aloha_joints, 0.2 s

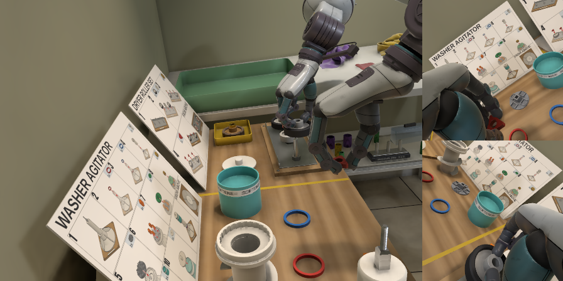R joints 4 115 26 134 64 -42 58, 623 -262 99, 4 1 -100, 95 30 4, 10, tips 25 35 133, 26 76 136, 9 56 78. L joints 129 51 -80 123 64 -75 57, 710 92 185, 7 -2 -100, -95 30 -7, 11, tips 22 -40 153, 35 -75 155, 9 -67 154. Torso joints 282. Camera 1015 590 502, -17 -90 -41, -96 24 -13
[2.258, 0.882, -1.405, 2.140, 1.121, -1.316, 0.994, 0.09, 0.022, -0.040, 0.153, 0.035, -0.075, 0.155, 0.009, -0.067, 0.154, 0.062, 2.008, 0.462, 2.341, 1.125, -0.737, 1.021, 0.08, 0.025, 0.035, 0.133, 0.026, 0.076, 0.136, 0.009, 0.056, 0.078, 0.282]

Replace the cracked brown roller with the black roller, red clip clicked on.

[2.258, 0.882, -1.406, 2.138, 1.122, -1.316, 0.993, 0.00, 0.020, -0.051, 0.150, 0.032, -0.065, 0.152, 0.009, -0.066, 0.154, 0.071, 1.974, 0.428, 2.331, 1.116, -0.735, 0.978, 0.00, 0.025, 0.044, 0.130, 0.029, 0.065, 0.131, 0.009, 0.056, 0.078, 0.282]
